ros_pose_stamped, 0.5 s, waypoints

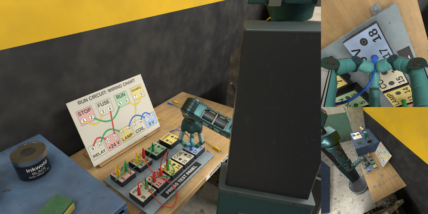R 209 254 65, 0 1 -100, -100 -8 0, 5, tips 0 -10 135, 10 6 137, -10 6 137. Base. Camera -673 115 757, 84 26 -48, 28 -96 -4
pose: {position: {x: 0.2085, y: 0.2542, z: 0.0648}, orientation: {x: -0.734, y: 0.679, z: 0.003, w: 0.005}}
gripper: {position: 0.0052}
thumb: {thumb_x: 0.0000, thumb_y: -0.0100, thumb_z: 0.1355}
index: {index_x: 0.0096, index_y: 0.0056, index_z: 0.1370}
middle: {middle_x: -0.0100, middle_y: 0.0058, middle_z: 0.1370}
base: {forward: 0.0000, left: 0.0000, turn_left: 0.000}

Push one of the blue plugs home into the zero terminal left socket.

pose: {position: {x: 0.2083, y: 0.2542, z: 0.0652}, orientation: {x: -0.734, y: 0.679, z: 0.003, w: 0.005}}
gripper: {position: 0.0000}
thumb: {thumb_x: 0.0000, thumb_y: -0.0031, thumb_z: 0.1269}
index: {index_x: -0.0034, index_y: -0.0019, index_z: 0.1210}
middle: {middle_x: 0.0040, middle_y: -0.0022, middle_z: 0.1210}
base: {forward: 0.0002, left: 0.0000, turn_left: 0.000}
